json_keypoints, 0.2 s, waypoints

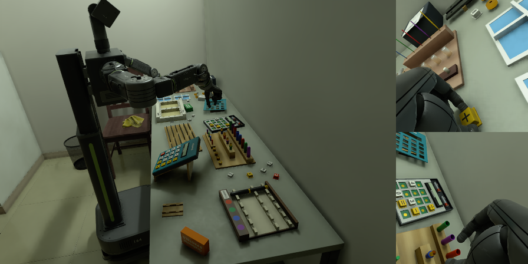R 473 -320 212, 0 0 -100, 91 42 0, 13, tips 12 21 104, 12 58 105, 6 36 62, -8 34 56, -18 33 50. L 473 584 14, 0 0 -100, -100 -7 0, 9, tips 13 -24 104, 13 -54 105, 6 -37 62, -8 -33 56, -18 -33 50. Base. Camera 28 -1350 640, 30 84 -45, 93 -36 -7
{"right": {"points": [472.5, -319.8, 332.3, 457.8, -326.7, 212.3, 488.0, -312.7, 212.3], "thumb": [12.3, 21.0, 104.4], "index": [12.5, 57.6, 105.3], "middle": [5.6, 36.2, 61.9], "ring": [-8.0, 33.7, 55.7], "little": [-17.6, 32.8, 50.3]}, "left": {"points": [473.4, 583.8, 134.1, 458.8, 583.1, 14.2, 487.8, 585.2, 14.1], "thumb": [12.8, -23.6, 104.4], "index": [12.8, -54.0, 105.5], "middle": [5.7, -36.5, 62.1], "ring": [-8.4, -33.4, 55.7], "little": [-18.0, -32.6, 49.9]}, "base": [0.0, 0.0, 0.000]}

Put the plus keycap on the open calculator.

{"right": {"points": [472.6, -319.6, 332.3, 457.8, -326.5, 212.3, 488.1, -312.5, 212.4], "thumb": [12.2, 21.3, 104.4], "index": [12.4, 57.3, 105.2], "middle": [5.6, 36.3, 62.1], "ring": [-8.0, 33.6, 55.6], "little": [-17.9, 33.3, 49.6]}, "left": {"points": [468.6, 577.9, 145.1, 458.4, 577.6, 25.2, 478.4, 578.7, 25.1], "thumb": [12.8, -28.6, 103.3], "index": [13.6, -49.2, 104.4], "middle": [5.7, -36.5, 59.1], "ring": [-8.4, -33.4, 52.7], "little": [-17.5, -32.6, 48.4]}}
